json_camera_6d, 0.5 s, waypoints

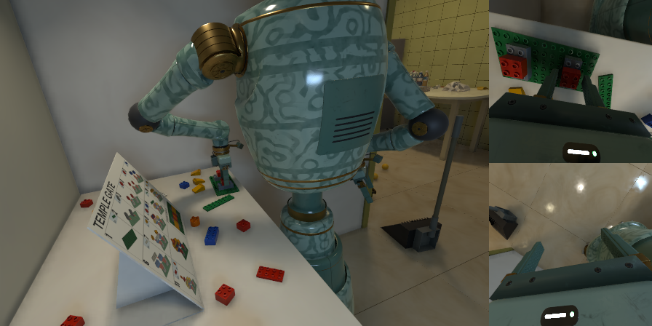R 503 118 985, 48 86 15, -44 39 -81, 110. L -82 71 1031, 8 92 37, 29 34 -89, 46. Base. Camera 1240, -8 -93 -37
{"right": {"position": [0.503, 0.118, 0.985], "rotation": [0.757, -0.326, -0.567, -0.439, 0.389, -0.810], "gripper": 0.110}, "left": {"position": [-0.082, 0.071, 1.031], "rotation": [0.953, -0.180, 0.245, 0.294, 0.337, -0.894], "gripper": 0.046}, "base": [0.000, 0.000, 0.000]}

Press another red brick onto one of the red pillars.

{"right": {"position": [0.503, 0.118, 0.985], "rotation": [0.757, -0.326, -0.567, -0.439, 0.389, -0.810], "gripper": 0.110}, "left": {"position": [-0.090, 0.040, 0.994], "rotation": [0.930, -0.203, 0.306, 0.359, 0.326, -0.875], "gripper": 0.053}, "base": [0.000, 0.000, 0.000]}
